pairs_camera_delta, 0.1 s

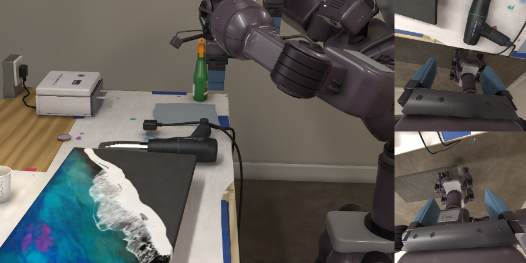R 217 -308 1921, -3 93 36, 2 -36 93, 94. L 46 -128 1614, -2 93 36, 2 -36 93, 91. Camera 1559, 3 -93 -36

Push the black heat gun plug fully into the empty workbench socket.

R: position x=-1 y=+0 z=+0 rotation rx=+0.0 ry=+0.0 rz=-0.1 | L: position x=-22 y=+1 z=+29 rotation rx=+0.0 ry=+0.0 rz=+0.0 grip=-27
